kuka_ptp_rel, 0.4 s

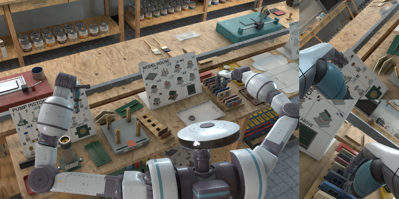R joints 126 53 -96 71 93 -42 -1, 968 -412 66, 13 4 -99, 94 31 14, 7, tips 22 44 153, 34 71 155, 9 72 155. L joints 102 79 -33 104 80 -91 20, 661 541 304, 0 0 -100, -100 0 0, 119, tips 22 14 152, 30 -130 154, 6 -130 154. Torso joints 336. Camera -663 388 1449, 74 -14 -66, -16 -99 3

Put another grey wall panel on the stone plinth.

R: PTP_REL {A1 -0.05, A2 -0.05, A3 0.01, A4 -0.08, A5 0.02, A6 0.03, A7 -0.05}
R: GRIP(0.0)
R: SET_thumb({thumb_x 0.4, thumb_y 5.6, thumb_z -1.5})
R: SET_index({index_x -0.1, index_y -2.9, index_z -0.9})
R: SET_middle({middle_x 0.1, middle_y -2.7, middle_z -1.0})
